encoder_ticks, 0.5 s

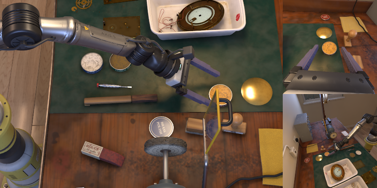R joints -10 18 43 71 -100 16 -67, 646 49 46, 78 -14 -60, -18 -98 0, 80. Camera 515 -478 1146, -5 42 -91, 100 1 -5
1932,2248,2537,2860,909,2234,1286,80

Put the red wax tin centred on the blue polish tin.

1938,2271,2551,2823,890,2231,1301,80
